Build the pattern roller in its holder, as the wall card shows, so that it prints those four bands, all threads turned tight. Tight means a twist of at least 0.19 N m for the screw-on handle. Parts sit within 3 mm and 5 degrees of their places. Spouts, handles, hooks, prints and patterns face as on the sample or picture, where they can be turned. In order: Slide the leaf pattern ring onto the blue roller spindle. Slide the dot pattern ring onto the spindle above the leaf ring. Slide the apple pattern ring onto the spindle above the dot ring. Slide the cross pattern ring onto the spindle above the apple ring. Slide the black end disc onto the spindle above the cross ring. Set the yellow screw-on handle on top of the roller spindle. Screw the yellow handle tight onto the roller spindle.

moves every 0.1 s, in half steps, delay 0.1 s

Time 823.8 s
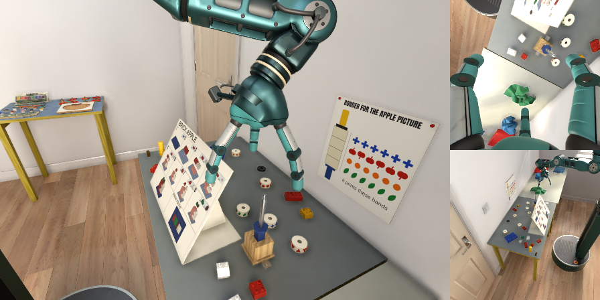C527 R516552340500600500592500539148t500416653i573542653m427542653e469473349

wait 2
R503502497501498498500
R508506491503494497500
R510508485504492495500
R512512479507488495500
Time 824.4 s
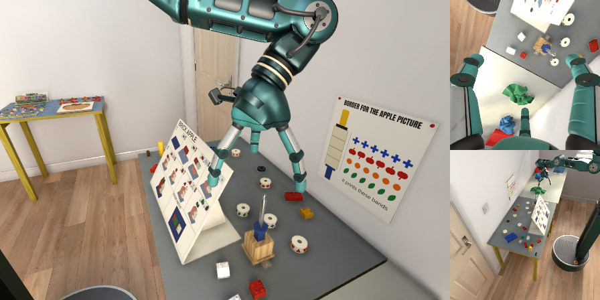C527 R517553339501600501591498542148t500416653i573542653m427542653e469474348

R514514470507484495500e488544483
R514516465506482492500e488550480
R513516462506478492500e482550478
R507518454505476491500e482554475
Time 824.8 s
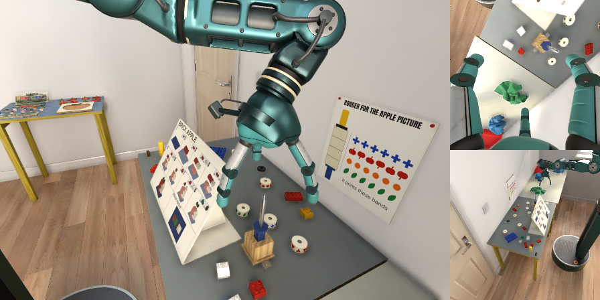C527 R520556331506600508583491555148t500416653i573542653m427542653e467485343

R502518450505474491500e476558475
R496514445502472491500
R486514442501472493500
R476512438499470494500
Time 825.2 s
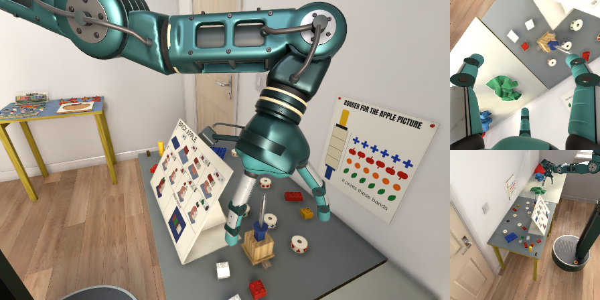C527 R520559321510599512571485569148t500416653i573542653m427542653e463494339

R466510438498470496500
R459508440494470498500
R452504442493472499500
R444502446492474501500
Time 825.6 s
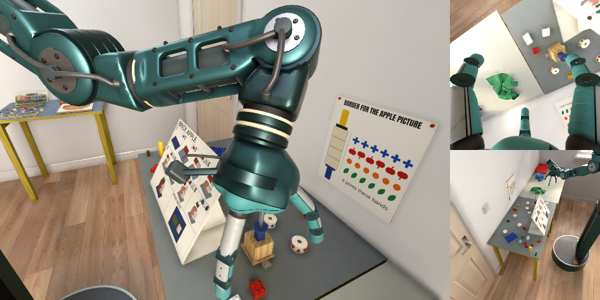C527 R512561307510599512553485583148t500416653i573542653m427542653e454508333

R440500448490476502500
R437498453492476504500
R438496459491480505500
R441496464491484505500
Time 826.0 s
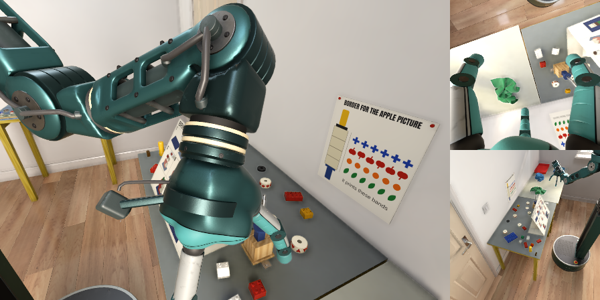C527 R496561295505600506536493593148t500416653i573542653m427542653e441522330

R446496471492486506500
R452496476494488508500
R463496482495490506500
R472496487495494503500
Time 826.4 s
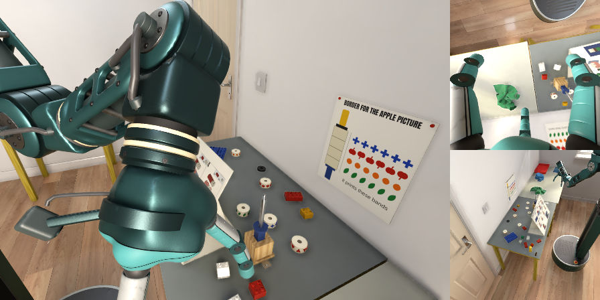C527 R487560290501600502528498596148t500416653i573542653m427542653e436527330

R484498494
R494498498
hold
hold
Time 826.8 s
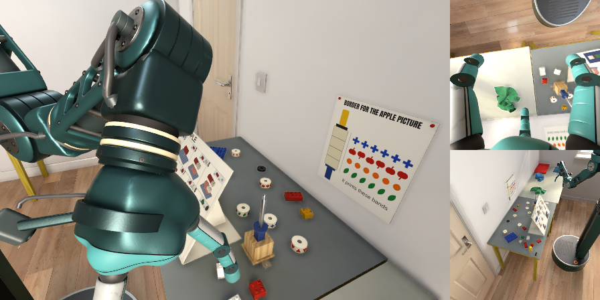C527 R484560288500600500526500597148t500416653i573542653m427542653e433529330

hold
B501500502
B504500511
B508500525
R502502504500498500500 B513500540
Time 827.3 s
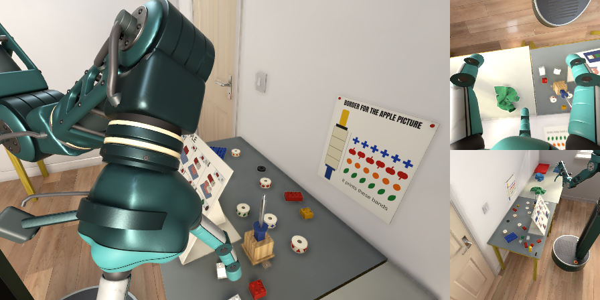C527 R485559289500600500525500597148t500416653i573542653m427542653e434529331

R505502507 B517501553
B520501563
B523501568
B524502571
